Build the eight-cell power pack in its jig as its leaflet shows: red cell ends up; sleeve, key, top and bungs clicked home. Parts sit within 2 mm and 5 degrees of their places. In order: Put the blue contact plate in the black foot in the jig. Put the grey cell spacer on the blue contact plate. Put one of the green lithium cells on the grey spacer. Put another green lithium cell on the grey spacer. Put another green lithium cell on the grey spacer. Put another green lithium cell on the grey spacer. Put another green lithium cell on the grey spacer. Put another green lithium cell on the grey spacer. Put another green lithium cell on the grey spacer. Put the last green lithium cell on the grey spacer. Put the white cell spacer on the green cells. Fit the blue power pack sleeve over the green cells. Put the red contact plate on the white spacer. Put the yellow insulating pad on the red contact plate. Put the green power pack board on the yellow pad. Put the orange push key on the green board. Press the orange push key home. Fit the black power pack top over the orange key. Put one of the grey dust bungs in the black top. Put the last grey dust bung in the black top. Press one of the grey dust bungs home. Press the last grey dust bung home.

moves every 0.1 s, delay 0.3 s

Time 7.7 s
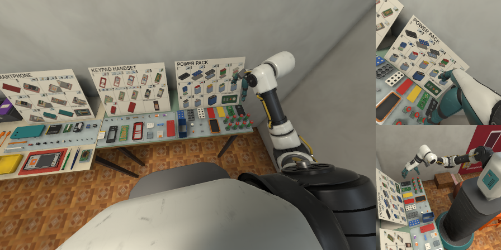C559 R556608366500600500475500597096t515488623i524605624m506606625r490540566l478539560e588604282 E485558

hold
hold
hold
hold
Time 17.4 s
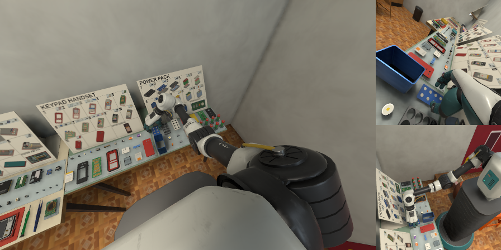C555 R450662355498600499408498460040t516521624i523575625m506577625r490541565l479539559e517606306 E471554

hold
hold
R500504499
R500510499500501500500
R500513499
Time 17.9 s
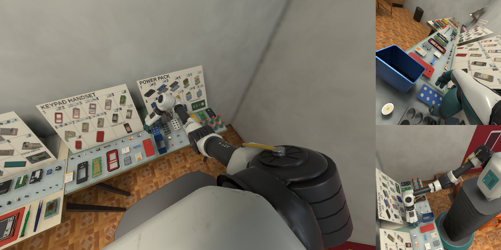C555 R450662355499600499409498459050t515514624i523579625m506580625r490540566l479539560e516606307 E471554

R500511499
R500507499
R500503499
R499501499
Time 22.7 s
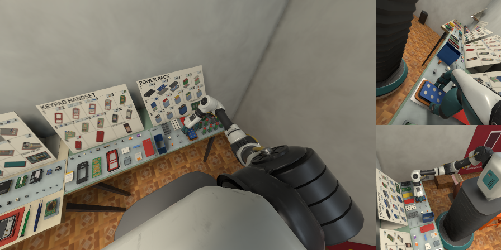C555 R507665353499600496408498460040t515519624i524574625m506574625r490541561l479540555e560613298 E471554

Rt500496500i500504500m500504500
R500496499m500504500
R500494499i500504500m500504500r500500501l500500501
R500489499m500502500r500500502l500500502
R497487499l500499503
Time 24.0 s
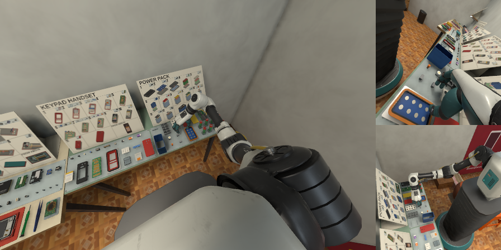C555 R491661356499600497408498460050t515514624i524579625m506579625r490541565l479539559e549613301 E471554

R460500507
R473502504
R488503501501500500500
hold
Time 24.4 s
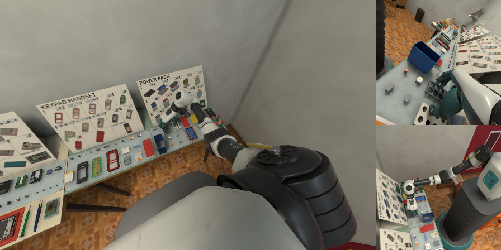C555 R470661360499600498408498460050t515514624i524579625m506579625r490541566l479539560e532610307 E471554

hold
hold
R499504498
R499509498
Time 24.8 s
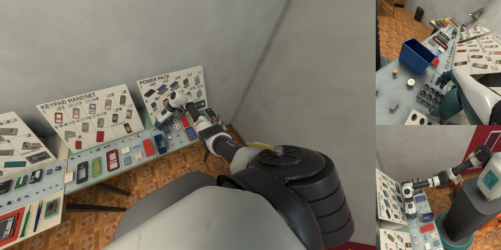C555 R466662361499600499408498460050t515514624i524579625m506579625r490541566l479539560e527607309 E471554

R499511498
R500508499
hold
hold
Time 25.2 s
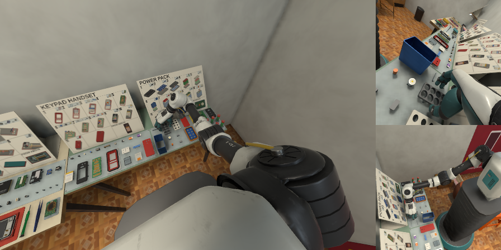C555 R466664361499600499408498460050t515514624i524579625m506579625r490541566l479539560e526607308 E471554

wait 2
Rt500505500i499495500m500495500
hold
Rt500505500i500495500m500495500
Rt500504500i500495500m500495500
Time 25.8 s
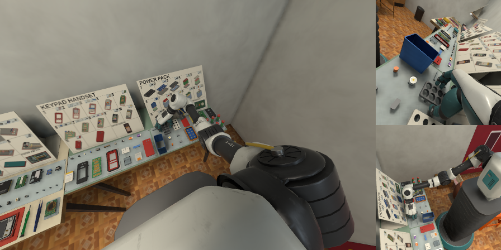C555 R466666361498600499408498460050t515514624i524579625m506579625r490541566l479539560e526607309 E471554

Rt500499500i500495500m500495500
Rt500502500i500499500m500499500
Rt501507499i500499500m500498499r500500499l500500498
Rt501511499r500500497l501500497
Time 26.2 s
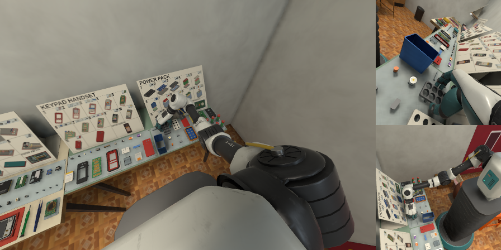C555 R466666361498600499408498460041t515518624i524574625m506574626r490541566l479539560e526607309 E471554

Ri500498500m500497499
R499497499t500510499i499495499m500495499r500500497l501501497
R499495499t500508499i499494499r500500497
R499491499l500500498
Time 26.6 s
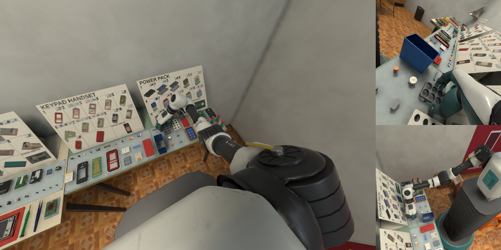C555 R466666361498600499408498460040t515519624i524574626m506574626r490541565l479539558e526607309 E471554

R502488498t501509498r500500497l500500498
R511488496500500501500
R523490494r500501497l500501498
R538493491500500501500
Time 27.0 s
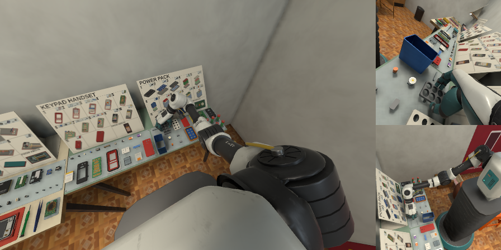C555 R465665361498600499408498460039t515519625i523573626m506573626r490541561l479540555e526607308 E471554

R549495489500500502500
R556496488500500502500t500509499r499501498l500501498
R557497487500500502500
R554497488500500502500
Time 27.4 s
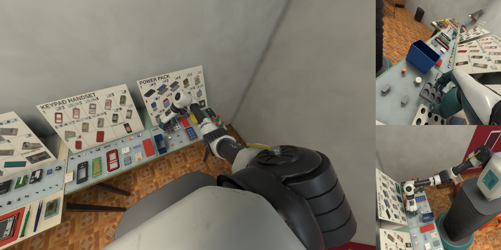C555 R473661359497600499408497460039t515519624i523573626m506573626r490541558l479540553e534610306 E471554

R550498489500500502500
R539499491
R526502494
R513502496
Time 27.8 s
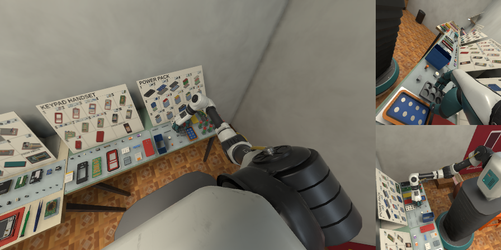C555 R494661355494600500408495460039t515519624i523573626m506573626r490542556l478541551e552614300 E471554

hold
hold
hold
R499503499
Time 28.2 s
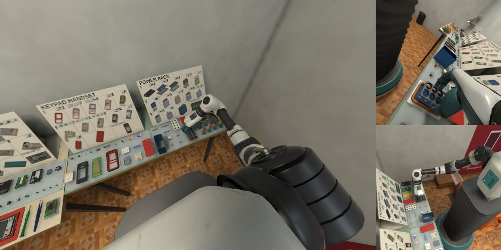C555 R506661353493600500409493460039t515519624i523573626m506573626r490542556l478541551e563613297 E471554

R499507499500499500500
R499508499
R500504500
R501501499
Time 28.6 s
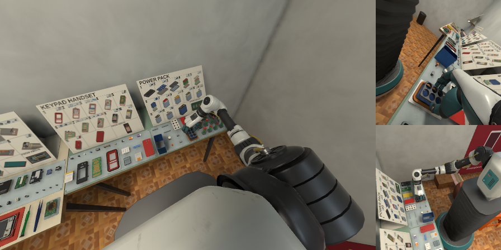C555 R506662352493600499409493460039t515519624i523573626m506573626r490542556l478541551e563613296 E471554

R502499499
R501500498500500497500
R499500499500500494500
hold
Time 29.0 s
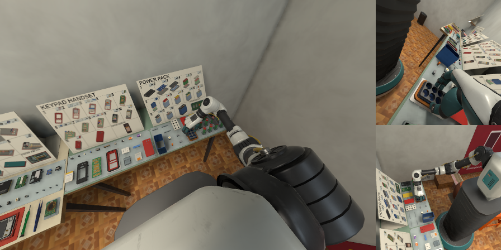C555 R507665352493600499409493459039t515519624i523573626m506573626r490542556l478541551e562613296 E471554

hold
hold
Rt501507499i500497499m500496499r500501500
Rt500502500i500499500m500499500
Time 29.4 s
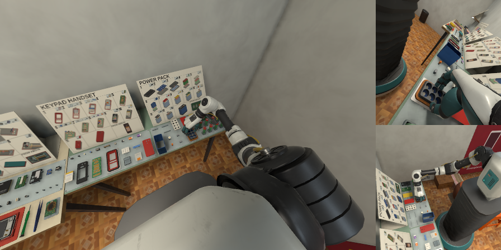C555 R507665352498600499409498459039t515519624i523573626m506573626r490542556l478541551e561613297 E471554

Rt500499500i500501500m500501500r500499500
Rt500497500i500503500m500503500r500499500
R499497499t500495500i500505500m500505500
R500494499t500495500i500506500m500506500r500500503l500500503
R500487499t500498500i500504500m500504500r500499504l500499503
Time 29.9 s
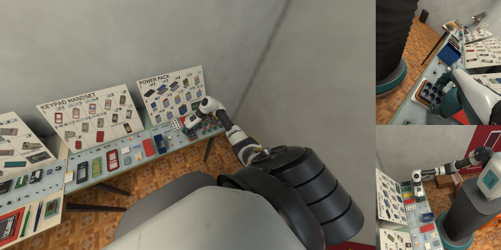C555 R507665352498600499409498459041t515518624i524574626m506574626r490542556l478541551e561613297 E471554

R500482499i500501500r500499508l501498506
R499481499l500499504
R499483499l500500503
R499489499r500500502l500500502
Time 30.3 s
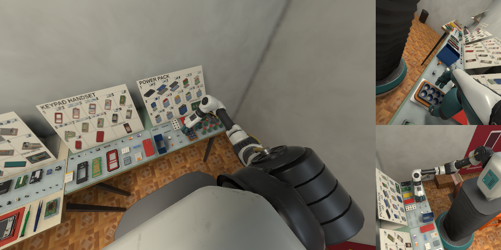C555 R507662352498600499409498459051t515514624i524580626m506580626r490541559l478541554e561613297 E471554

Rr500500502
hold
Rl501500501
hold
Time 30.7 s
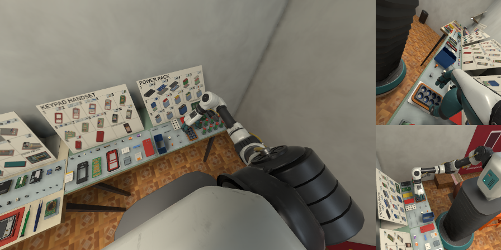C555 R507657352498600499409498459050t515514624i524579626m506580626r490540565l478540558e563612298 E471554

Rt500499500i500501500m500499499
Rt500494501i498508501m499489495
Rt500485501i495517501m499473480
Rt500478499i494523498m499467462
Rt501480498i494518497m500477457
Ri498510498m500490470
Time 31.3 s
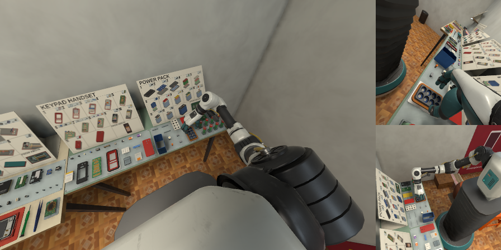C555 R507657352498600499409498459053t515511625i523584626m506574623r490540566l479540559e563612298 E471554

Ri497504499m501498486
Rm501499495
hold
R501494500500503499500t500511501i500489501
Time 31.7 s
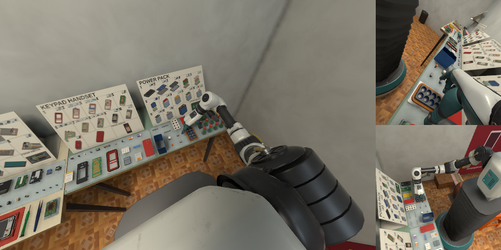C555 R507657352498600499409498459071t515489623i517606624m505544578r490540566l479540559e563612298 E471554

R504486503500507499500i500489502
R508482506500512500500t499514501i500485501
R511484509500516500500t499512500i500487500
R513488510500518500500t500512500i500489500
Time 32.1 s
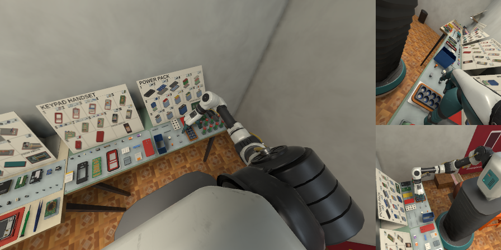C555 R507656353499600499408499461063t516494624i515599625m506544574r490540566l479540559e563612298 E471554

R513492510500519500500t500512500i500488500
R513494510500519500500t500511500i500488500
R512495511500519499500t500510500i500488500
R512495511500519499500t500509500i500489500
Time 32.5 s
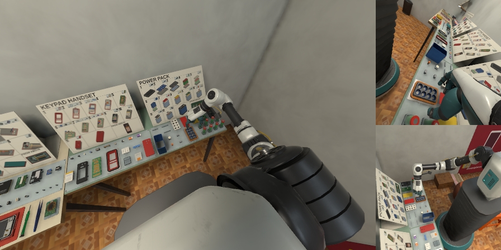C555 R512651356499600499402499482040t515509625i515584625m506544574r490540566l479540559e570609297 E471554

R512496511501519499500t500509500i500495500
R513496511501519500500t500501500i500499500
R513496510501519500500t500503499i500494499m500500499r500500499
R511498509500517500500t500503500i500497500m499500500r500499500
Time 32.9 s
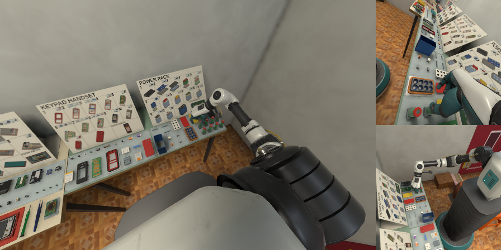C555 R517650361499600499400499507021t515521625i515570626m506544574r490540566l479540559e577606296 E471554

R509502507500514499500t500504499i500496499m500500499r500500499
R506503505500509499500t501508499i501494499m500500497r500500497l500500498
Rt500501500i500499500m500500501r500501500l500499501
Rt500504499i500496499m500500499r500500499l500500499
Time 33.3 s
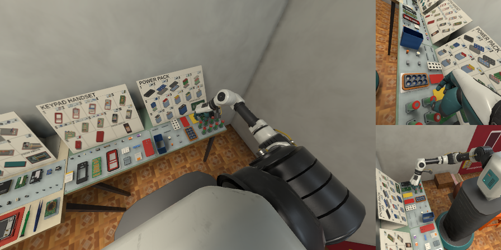C555 R521649365499600499405499531015t515525624i515566625m506543574r490540566l479540559e584603294 E471554

Rt499498501i499504501m500500502r500500502l500500501
Rl500500501
R499500499
R499505499500501500500t500499500
R499510499
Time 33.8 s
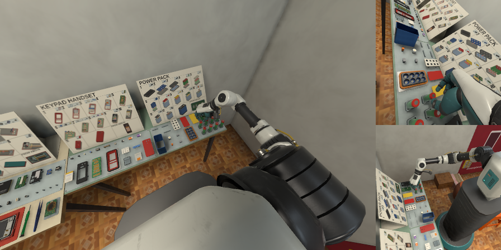C555 R523650366500600500407500536009t515529624i516563625m506543573r490540565l479539558e585602293 E471554

R499511499
R499508500
R499504500
hold
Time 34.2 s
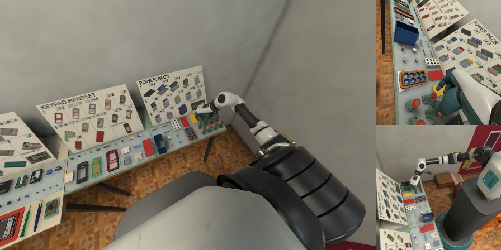C555 R523652366500600499407500537013t515527624i515567626m506543574r490540566l478539560e584603293 E471554

hold
R499498499
hold
Rt500505500i500494500
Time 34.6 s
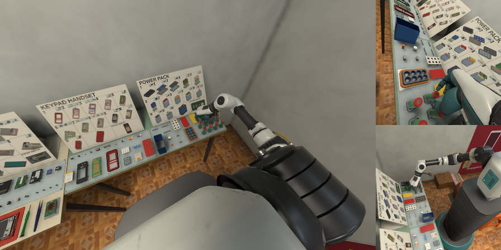C555 R523655366500600500407500537013t515527624i515567626m506543574r490540566l478539560e583604292 E471554

hold
Rt500505500i500494500
Rt500504500i501494500
Rt501502500i501496499
Rt501506498i502492497m500500498r500500498l501500498
Rt501509497i501491496m500500497r500500497
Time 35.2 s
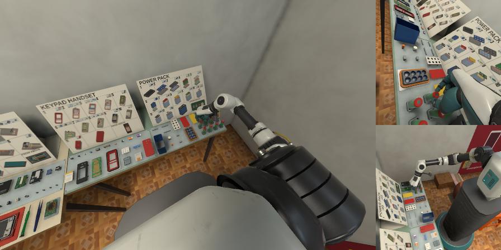C555 R523655366500600500407500537007t515531624i515562626m506543574r490540566l478539560e583604292 E471554

Rt500511497i501490497l501500497
R499498499i501491498m500500497r500500497l501500497
R499496499m500500497r500500497
R499490499m500500497l501500498
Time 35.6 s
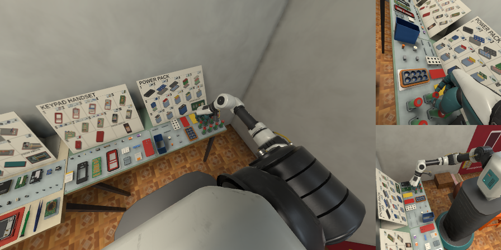C555 R523655366500600500407500537006t515531624i516560625m506544572r490540564l479539558e583604292 E471554

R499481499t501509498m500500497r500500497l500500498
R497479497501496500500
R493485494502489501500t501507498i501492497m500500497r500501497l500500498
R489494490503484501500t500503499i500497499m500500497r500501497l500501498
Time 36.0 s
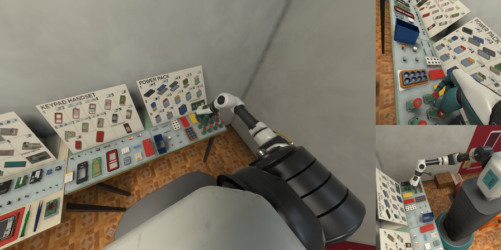C555 R523653366500600500407500537005t515532624i516560626m506544569r490540561l480539555e584604292 E471554

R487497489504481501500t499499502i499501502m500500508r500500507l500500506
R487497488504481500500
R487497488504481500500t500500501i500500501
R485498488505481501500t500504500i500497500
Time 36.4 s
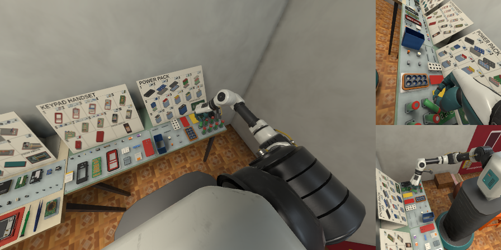C555 R520649364499600503403498523000t515539623i517552623m507544565r490541558l479540553e584603294 E471554

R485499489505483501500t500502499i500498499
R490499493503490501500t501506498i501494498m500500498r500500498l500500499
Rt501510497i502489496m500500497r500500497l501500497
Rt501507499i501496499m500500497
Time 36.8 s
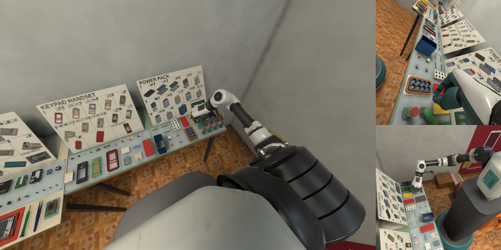C555 R515648360497600509400497497000t515539624i516553626m506544575r490540566l479539560e580605294 E471554

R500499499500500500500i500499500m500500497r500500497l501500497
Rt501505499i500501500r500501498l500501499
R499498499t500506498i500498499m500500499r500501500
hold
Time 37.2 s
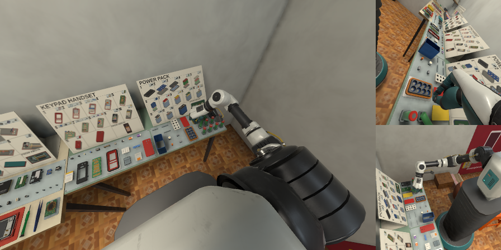C555 R513648359496599510400496491000t515539625i517549625m506544572r490540563l479539557e579606294 E471554

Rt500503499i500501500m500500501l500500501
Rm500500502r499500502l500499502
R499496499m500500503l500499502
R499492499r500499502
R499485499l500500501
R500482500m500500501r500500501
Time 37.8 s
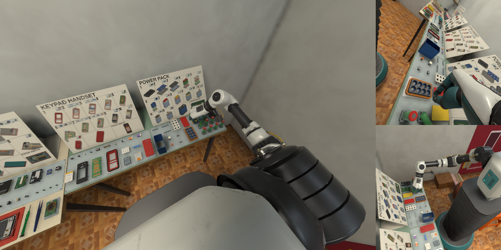C555 R513648359496599510400496491000t514539625i517550625m506544571r490541564l479539558e579606294 E471554

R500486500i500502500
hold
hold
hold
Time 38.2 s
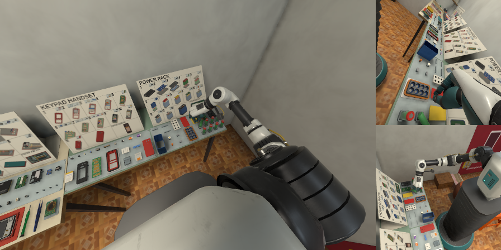C555 R513643359496599510400497491000t514539625i517550625m506544573r490540565l478539559e580605295 E471554

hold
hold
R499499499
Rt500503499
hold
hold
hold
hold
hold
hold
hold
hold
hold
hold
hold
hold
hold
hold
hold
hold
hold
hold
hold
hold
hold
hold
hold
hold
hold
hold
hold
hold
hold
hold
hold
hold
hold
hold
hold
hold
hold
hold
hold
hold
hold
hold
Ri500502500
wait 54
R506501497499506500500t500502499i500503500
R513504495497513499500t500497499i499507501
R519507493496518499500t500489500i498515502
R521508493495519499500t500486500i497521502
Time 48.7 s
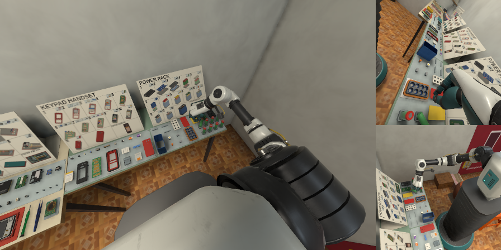C555 R513643359496599510400496491000t514539625i517550625m506544574r490540565l478539559e580605295 E471554

R522508492495520499500i498518500
R521508493495520499500t501495500i499511499
R517509494497517499500i500502497
R512510495498513500500
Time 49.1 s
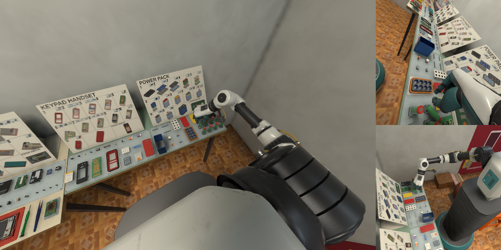C555 R520645357498600506401497512006t514530624i516559627m506544574r490540565l478539559e589600291 E471554

R506507497499507500500
Rt500501500
R500499500
hold
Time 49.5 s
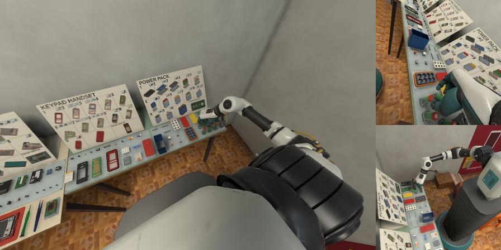C555 R527649354500600501406499534016t515525624i515568626m507544574r490540565l478539559e597594287 E471554

hold
R499505500
R500510500499500499500
R499511500
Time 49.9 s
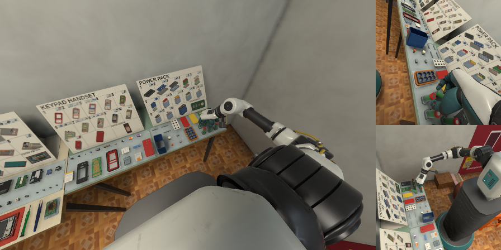C555 R528650354500600500407500537015t515526624i515568625m507544574r490540565l478539559e598593286 E471554

R499508499
R499504499
hold
hold
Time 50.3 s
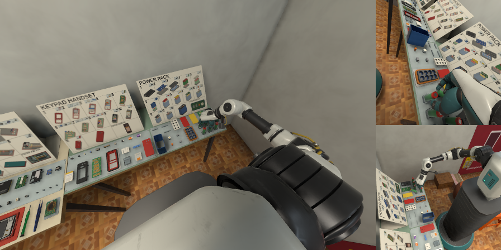C555 R528654354500600500407500537015t515526624i515568625m507544574r490540565l478539559e596596286 E471554

hold
hold
hold
R498499501
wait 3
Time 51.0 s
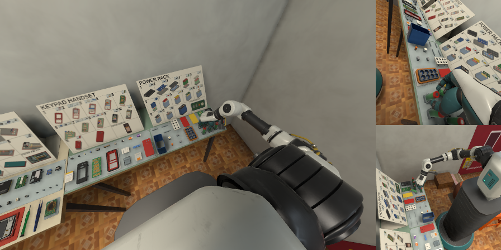C555 R528655354500600500407501537015t515526624i515568625m507544574r490540565l478539559e595597285 E471554

Rt500505500i500496500
hold
Rt500505500
Rt500504500i500496500
Rt500504500i500496500
Rt500505500i500496500
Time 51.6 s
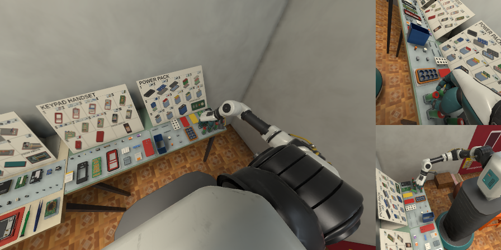C555 R528655355500600500407501536010t515529624i515565626m507544574r490540565l478539559e595597286 E471554

Rt500503499i500498499
Rt501507498i501493498m500500498r500500498l501500499
Rt501508497i502491497m500500497r500500497l501500497
R499497499t501509497i502490497
R499494499m500500497r500500497
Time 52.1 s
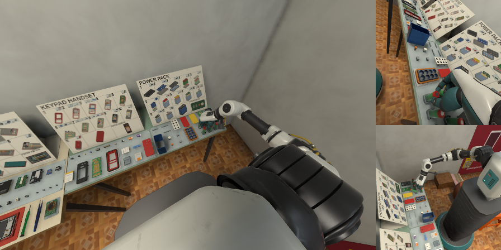C555 R528655355500600500407501537006t515533625i515563626m507544574r490540565l478539559e595597286 E471554

R499485499m500500497r500500497l501500498
R498479500501499500500m500500497l501501498
R492482501502493500500m500500497r500500497l500501498
R486490503502486500500
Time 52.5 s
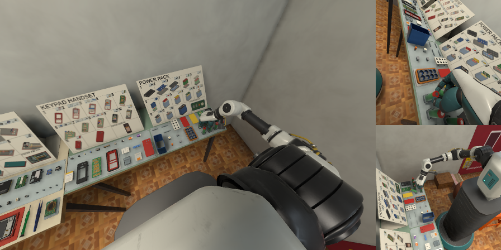C555 R528654354500600500407501537005t515533624i516562625m507544571r490540562l479539556e595597286 E471554

R481496504503482501500m500500497r500501497l500500498
R479497504504481501500
R479498504504480500500m500500497l500501498
R479497504504480500500
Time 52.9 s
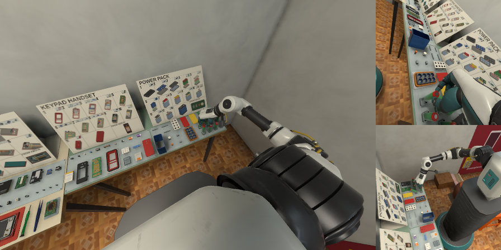C555 R525649355500600502404500529005t515533624i516562625m507544567r490540559l479540554e595596288 E471554

R477498503505481501500m500501498r500501499
R476499501507483502500
R477500499509488503500
R480501497509494503500r499501499l500501499
